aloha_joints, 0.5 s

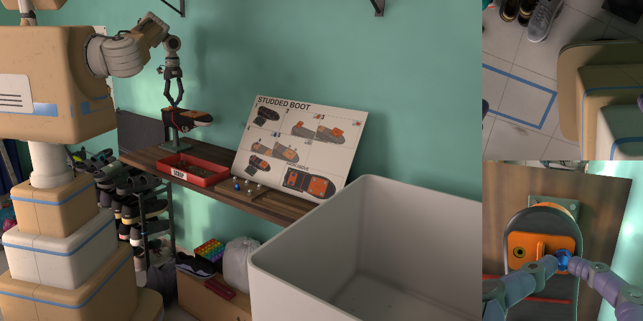R joints 109 -6 -138 33 -76 50 151, 529 -194 948, 0 0 -100, 93 -37 0, 6, tips 0 -12 146, 0 11 146. L joints 3 17 -36 119 36 -115 94, 272 219 726, 0 0 -100, 0 -100 0, 126, tips 0 75 146, 0 -74 147. Torso joints 462. Base. Camera -911 -860 1269, 91 24 -35, 25 -97 0
[0.051, 0.291, -0.625, 2.085, 0.623, -2.001, 1.634, 1.00, 0.000, 0.075, 0.146, 0.000, -0.074, 0.147, 1.901, -0.111, -2.405, 0.584, -1.319, 0.879, 2.629, 0.05, 0.000, -0.012, 0.146, 0.000, 0.011, 0.146, 0.462, 0.000, 0.000, 0.000]

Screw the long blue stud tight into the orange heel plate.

[0.050, 0.292, -0.626, 2.087, 0.623, -2.001, 1.635, 1.00, 0.000, 0.075, 0.146, 0.000, -0.074, 0.147, 1.982, -0.066, -2.478, 0.798, -1.113, 0.902, 2.134, 0.12, 0.000, -0.016, 0.146, 0.000, 0.016, 0.146, 0.462, 0.000, 0.000, 0.000]
